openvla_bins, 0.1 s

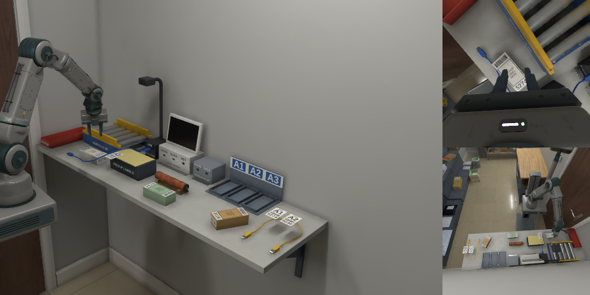R -568 -63 2163, -11 77 63, 96 -9 28, 36. Base. Camera 913, 5 -92 -38

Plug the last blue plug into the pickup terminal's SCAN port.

118 128 128 130 115 125 83 128 128 128
